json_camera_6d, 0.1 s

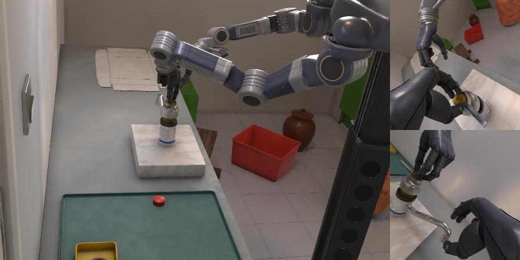R -75 -172 1775, -40 88 26, -76 -15 -64, 46, tips 15 16 124, 24 77 126, 6 78 126, -10 40 67, -22 40 59. L -79 -107 1614, -12 88 46, -18 44 -88, 17, tips 17 -31 124, 24 -64 125, 5 -63 125, -10 -43 56, -22 -42 51. Base. Camera 884, 11 -88 -46
{"right": {"position": [-0.075, -0.172, 1.775], "rotation": [0.522, 0.447, -0.726, -0.756, -0.152, -0.637], "gripper": 0.046, "thumb": [0.015, 0.016, 0.124], "index": [0.024, 0.077, 0.126], "middle": [0.006, 0.078, 0.126], "ring": [-0.010, 0.040, 0.067], "little": [-0.022, 0.040, 0.059]}, "left": {"position": [-0.079, -0.107, 1.614], "rotation": [0.977, 0.184, -0.106, -0.178, 0.442, -0.879], "gripper": 0.017, "thumb": [0.017, -0.031, 0.124], "index": [0.024, -0.064, 0.125], "middle": [0.005, -0.063, 0.125], "ring": [-0.010, -0.043, 0.056], "little": [-0.022, -0.042, 0.051]}, "base": [0.000, 0.000, 0.000]}

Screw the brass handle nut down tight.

{"right": {"position": [-0.075, -0.172, 1.776], "rotation": [0.522, 0.447, -0.726, -0.756, -0.152, -0.637], "gripper": 0.046, "thumb": [0.015, 0.016, 0.124], "index": [0.024, 0.077, 0.126], "middle": [0.006, 0.078, 0.126], "ring": [-0.010, 0.041, 0.066], "little": [-0.021, 0.040, 0.059]}, "left": {"position": [-0.079, -0.108, 1.614], "rotation": [0.938, 0.246, -0.245, -0.330, 0.405, -0.853], "gripper": 0.002, "thumb": [0.010, -0.049, 0.117], "index": [0.022, -0.055, 0.122], "middle": [0.005, -0.056, 0.121], "ring": [-0.010, -0.042, 0.056], "little": [-0.021, -0.041, 0.051]}, "base": [0.000, 0.000, 0.000]}
